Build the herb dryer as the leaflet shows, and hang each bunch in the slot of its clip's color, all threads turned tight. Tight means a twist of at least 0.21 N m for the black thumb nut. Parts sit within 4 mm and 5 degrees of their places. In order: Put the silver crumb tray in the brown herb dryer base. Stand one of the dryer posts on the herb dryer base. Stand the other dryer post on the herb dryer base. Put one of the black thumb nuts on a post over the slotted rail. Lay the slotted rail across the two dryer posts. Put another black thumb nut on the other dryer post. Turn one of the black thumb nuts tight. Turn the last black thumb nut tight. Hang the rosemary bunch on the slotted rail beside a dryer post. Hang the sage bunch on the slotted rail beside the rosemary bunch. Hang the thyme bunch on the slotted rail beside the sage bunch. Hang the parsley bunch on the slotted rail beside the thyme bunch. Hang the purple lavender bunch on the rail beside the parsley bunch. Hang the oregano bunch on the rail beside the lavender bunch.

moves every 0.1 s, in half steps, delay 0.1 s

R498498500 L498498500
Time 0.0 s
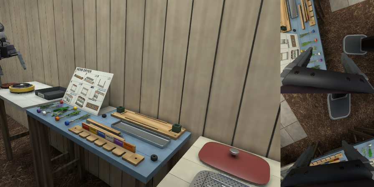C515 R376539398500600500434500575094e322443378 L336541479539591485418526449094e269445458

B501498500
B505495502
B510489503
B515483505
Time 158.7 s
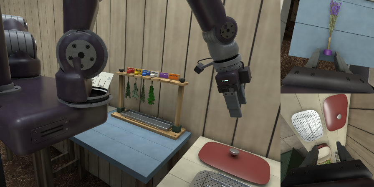C515 R575543372543590507556468576060e502442360 L338613518524591534581501441039e346502469

hold
hold
L500498498500500500493
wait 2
L500482498
L502462498
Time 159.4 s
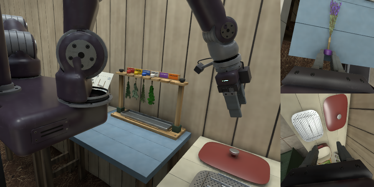C515 R575543372543590507556468576060e502442360 L338612518524591534581501441025e346502469

L507440495500498498500
L516428491499496496500
L540420484498488491500
L566422475497478487500
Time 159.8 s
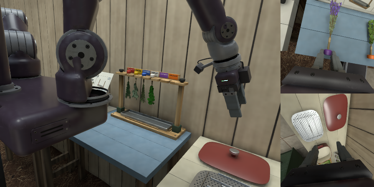C515 R575543372543590507556468576060e502442360 L340599517525590535582500443025e348491467

L593430466496470481500
L612440460495462476500
L623452456493456472500
L626460454492452468500
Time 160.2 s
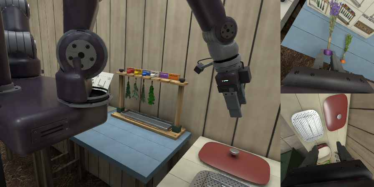C515 R575543372543590507556468576060e501442360 L360585510527588539593486466025e358474462

L628464455491448463500
L628466455492446462500
L628468455490446457500
L630468455489444455500
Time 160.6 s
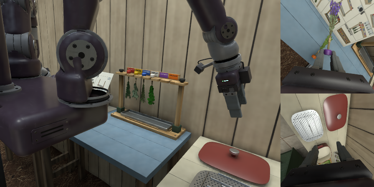C515 R575543372543590507556468576060e501442360 L388578500532583546592461506025e374465455

L629468457487444452500
L627468457486442450500
L627466459487444446500
Re500502500 L627466459485444444500e591488486
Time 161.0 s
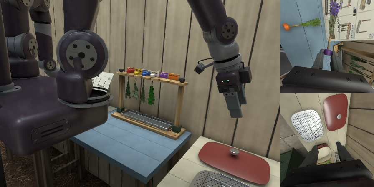C515 R575543372543590507556468576060e501442360 L415571491538575554562436546025e390460448

L627466461483446443500e594488481
L626464463483450443500e594492460
L626462463483452441500e585494444
L628460463482454441500e576494438
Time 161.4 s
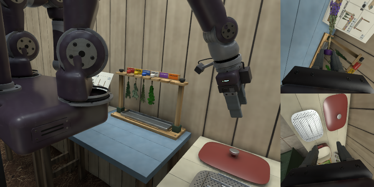C515 R575543372543590507556468576060e502442360 L443564482544566561510429569025e410457441

L628458465480456441500
L627456467479460443500
L626456471481464445500
L628454473481466445500
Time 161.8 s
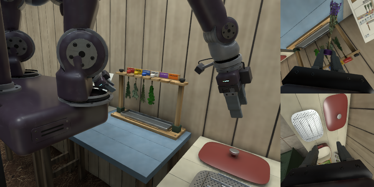C515 R575543372543590507556468576060e501442360 L470555475548556567458447574025e424456428

L629452478480470447500
L628452482481474451500
L627450489485478456500
L621452498485480462500
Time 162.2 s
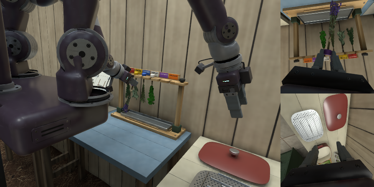C515 R575543372543590507556468576060e501442360 L498545470552547572428478566025e434457421

L602460511488486469500
L580470518492492478500
L554480523497496487500
L534488523
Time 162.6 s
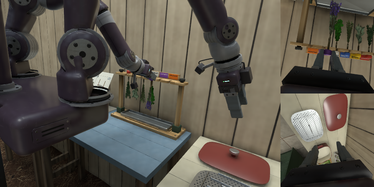C515 R575543372543590507556468576060e501442360 L519538472553543573420498559025e443460420

L516492513499500496500
hold
hold
hold
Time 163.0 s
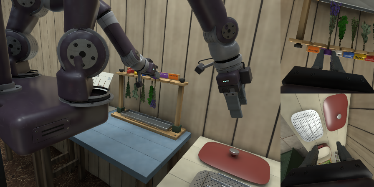C515 R575543372543590507556468576060e501442360 L522537475554542573419500559025e445462422

hold
hold
L496500501
hold
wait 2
